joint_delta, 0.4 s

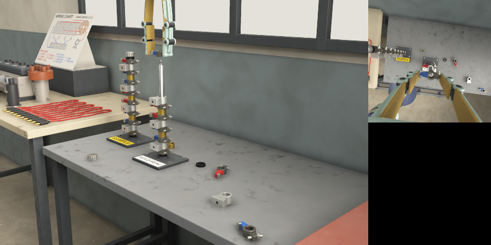R joints 34 29 108 0 44 146, 612 -400 1091, 0 0 -100, -1 -100 0, 72. Torso joints 162. Camera -299 -1497 1227, 66 71 -26, 73 -68 -1

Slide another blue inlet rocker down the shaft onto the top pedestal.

R500511509499480500490
